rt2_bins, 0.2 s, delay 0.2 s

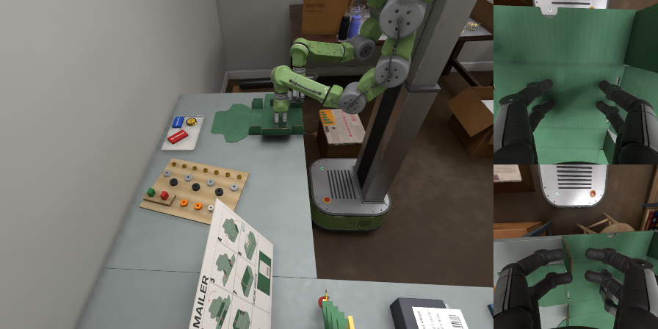R 340 -80 57, 1 13 -99, 1 99 13, 26, tips 18 -21 131, 18 21 131, -18 21 130, -18 -13 127. L 427 40 18, 1 -1 -100, 0 100 -1, 70, tips 19 43 146, 18 -43 147, -18 -43 147, -18 43 146. Base. Camera 451 1084 852, 11 -67 -73, -99 -7 -8

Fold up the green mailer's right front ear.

0 128 136 120 128 128 128 202 128 128 128 128 128 128 128 128 128 128 125 129 128 128 128 128 128 128 89 128 128 128 128 128 128 128 128 128 128 128 128 128 128 128
